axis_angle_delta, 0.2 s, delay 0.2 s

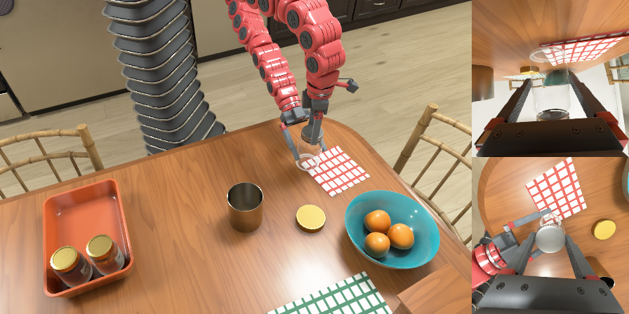R 638 -341 899, 0 0 -100, 36 -93 0, 59. L 641 -344 822, 62 -62 -48, 70 71 -1, 80. Camera 753 -1083 1588, -30 61 -73, 92 40 -4

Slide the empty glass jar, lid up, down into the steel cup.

right position: 0.0 0.0 0.1; rotation: -0.19 -0.07 0.98 0.1; gripper: 5.0
left position: -2.8 2.6 2.1; rotation: 0.27 -0.11 0.96 0.4
